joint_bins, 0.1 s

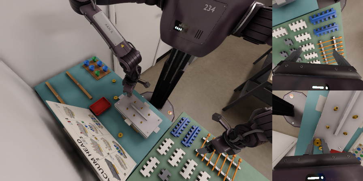R joints 90 35 -124 118 -60 -15 -114, 339 -137 108, 0 0 -100, 98 22 0, 25. L joints 109 68 -129 114 -67 -2 -172, 401 330 182, 0 0 -100, -82 57 0, 110. Torso joints 866. Base. Camera 690 57 740, -51 -23 -83, -53 84 9

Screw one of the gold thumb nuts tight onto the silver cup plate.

123 131 134 128 124 126 166 34 128 128 128 128 128 128 128 255 128 128 128 128
